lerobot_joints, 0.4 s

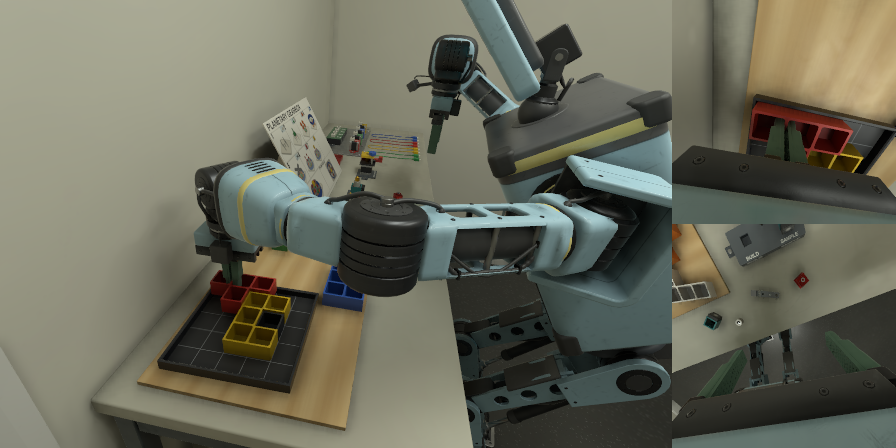R joints 152 43 -81 129 -55 98 -90, 330 -157 1039, 0 0 -100, 0 -100 0, 110. L joints 129 42 -101 68 97 -85 -54, 633 345 842, 0 0 -100, -99 -17 0, 3. Torso joints 320. Base. Camera 297 796 1290, 25 -83 -49, -94 -32 6
{"right_j1.pos": 152.4, "right_j2.pos": 43.4, "right_j3.pos": -81.1, "right_j4.pos": 128.9, "right_j5.pos": -54.6, "right_j6.pos": 98.0, "right_j7.pos": -90.2, "right_grip.pos": 100, "left_j1.pos": 128.6, "left_j2.pos": 41.9, "left_j3.pos": -101.1, "left_j4.pos": 68.5, "left_j5.pos": 96.9, "left_j6.pos": -84.9, "left_j7.pos": -54.3, "left_grip.pos": 2, "t1.pos": 320.1, "forward.pos": 0.0, "left.pos": 0.0, "turn_left.pos": 0.0}

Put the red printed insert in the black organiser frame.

{"right_j1.pos": 152.4, "right_j2.pos": 43.3, "right_j3.pos": -81.2, "right_j4.pos": 128.8, "right_j5.pos": -54.6, "right_j6.pos": 98.0, "right_j7.pos": -90.2, "right_grip.pos": 100, "left_j1.pos": 127.7, "left_j2.pos": 41.9, "left_j3.pos": -101.1, "left_j4.pos": 68.3, "left_j5.pos": 96.5, "left_j6.pos": -84.1, "left_j7.pos": -54.4, "left_grip.pos": 0, "t1.pos": 320.1, "forward.pos": 0.0, "left.pos": 0.0, "turn_left.pos": 0.0}
